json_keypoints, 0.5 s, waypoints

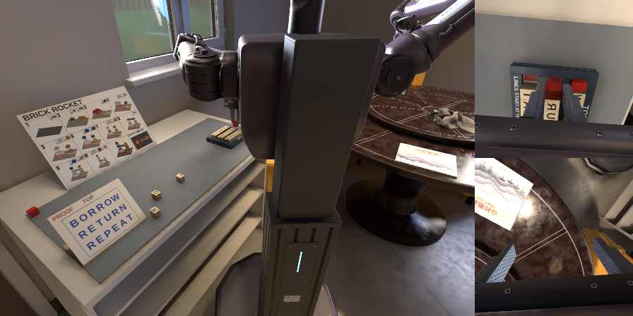R 399 -467 279, 0 0 -100, 0 100 0, 110. L 589 144 80, 0 0 -100, -58 -82 0, 24. Base. Camera -552 161 582, 84 -2 -53, -3 -100 -1
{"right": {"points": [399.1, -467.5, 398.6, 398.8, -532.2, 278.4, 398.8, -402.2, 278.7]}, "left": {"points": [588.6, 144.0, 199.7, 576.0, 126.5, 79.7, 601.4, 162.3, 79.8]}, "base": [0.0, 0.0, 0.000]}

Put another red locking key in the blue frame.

{"right": {"points": [399.1, -467.4, 398.6, 398.8, -532.1, 278.4, 398.8, -402.1, 278.8]}, "left": {"points": [587.2, 144.7, 191.1, 581.5, 136.9, 71.1, 593.1, 153.2, 71.2]}, "base": [0.1, 0.0, 0.001]}
